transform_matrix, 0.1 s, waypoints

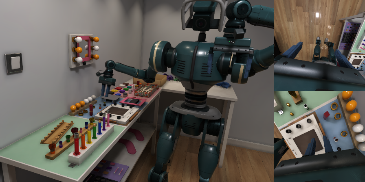R 85 -588 137, 24 -2 -97, -4 -100 1, 26. L 379 173 438, 0 0 -100, 0 -100 0, 110. Base. Camera 1166 226 556, -85 -45 -27, -48 88 5
right matrix: 0.969 -0.044 0.242 0.085 -0.041 -0.999 -0.017 -0.588 0.243 0.007 -0.970 0.137; gripper: 0.026
left matrix: 1.000 0.001 0.000 0.379 0.001 -1.000 0.000 0.173 0.000 0.000 -1.000 0.438; gripper: 0.110
base: 0.000 0.000 0.000

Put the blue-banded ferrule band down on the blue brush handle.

right matrix: 0.945 -0.208 0.253 0.031 -0.198 -0.978 -0.065 -0.603 0.261 0.012 -0.965 0.130
base: 0.001 0.000 0.000
